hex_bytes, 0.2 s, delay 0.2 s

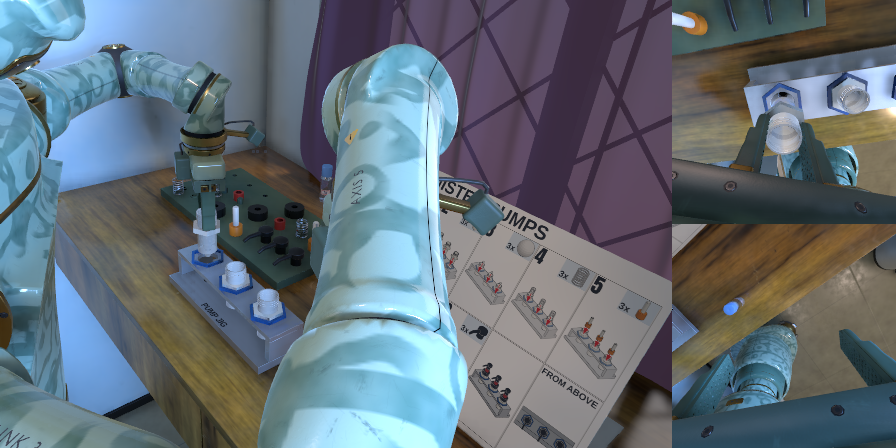R 47 331 373, 0 100 0, 33 0 -94, 110. L -175 470 812, 0 100 0, 32 0 -95, 30. Base. Camera 614, 4 50 87, 100 -8 0

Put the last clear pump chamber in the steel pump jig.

8008008008008008000007FC7FC8398007FF7E3D04800800800
